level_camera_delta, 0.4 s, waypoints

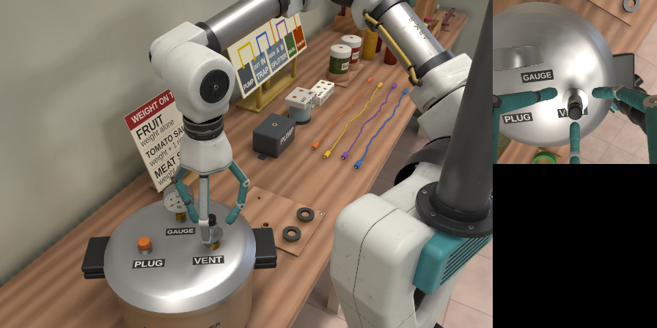R -64 565 558, 0 100 1, 84 0 -54, 57, tips 0 -35 199, 30 17 199, -30 17 199. Camera 822, 0 61 79, 100 0 0

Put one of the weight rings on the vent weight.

R526464532489501514501t500500500i500500500m500500500
